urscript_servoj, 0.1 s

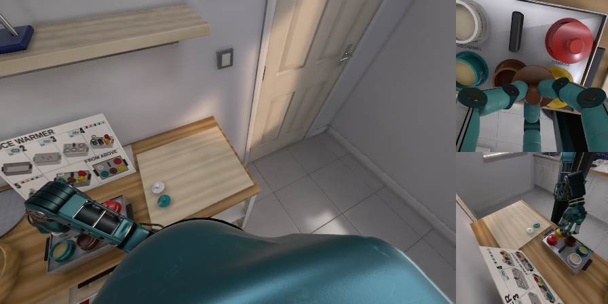R joints -40 28 109 18 -95 159, 424 337 1018, 7 7 -99, -36 -93 -9, 12, tips 0 -14 152, 14 8 152, -11 6 152. Torso joints 722. Base. Camera 95 -32 1606, 52 -26 -82, -45 -89 0
servoj([-0.7013, 0.4931, 1.9069, 0.3168, -1.6591, 2.7778])
rq_move(234)
set_thumb([0.000, -0.014, 0.152])
set_index([0.014, 0.008, 0.152])
set_middle([-0.011, 0.006, 0.152])
set_torso([0.722])
set_base([0.000, 0.000, 0.0000])

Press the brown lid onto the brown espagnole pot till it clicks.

servoj([-0.7796, 0.4976, 1.8446, 0.3102, -1.6017, 2.7781])
rq_move(255)
set_thumb([0.001, 0.006, 0.141])
set_index([-0.011, -0.009, 0.134])
set_middle([0.014, -0.007, 0.134])
set_base([0.000, 0.000, 0.0005])
